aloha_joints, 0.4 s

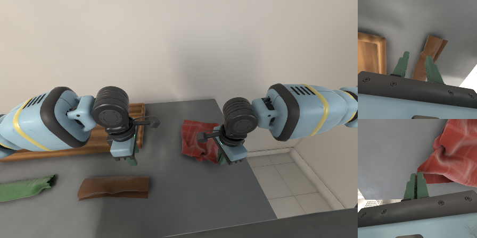R joints 117 46 -106 125 88 -79 -22, 383 -185 75, -3 0 -100, 99 17 -3, 3. L joints 102 33 -81 116 85 -97 -8, 412 108 112, 0 0 -100, -100 1 0, 36. Torso joints 452. Base. Head -7 45. Camera 168 -10 510, 71 -9 -70, -12 -99 0
[1.775, 0.568, -1.411, 2.020, 1.480, -1.696, -0.146, 0.33, 2.043, 0.809, -1.846, 2.180, 1.544, -1.373, -0.379, 0.02, 0.452, 0.000, 0.000, 0.000, -0.120, 0.779]

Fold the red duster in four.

[1.777, 0.568, -1.410, 2.021, 1.481, -1.697, -0.146, 0.33, 2.042, 0.915, -1.873, 2.295, 1.550, -1.389, -0.374, 0.03, 0.451, 0.000, 0.000, 0.000, -0.118, 0.779]
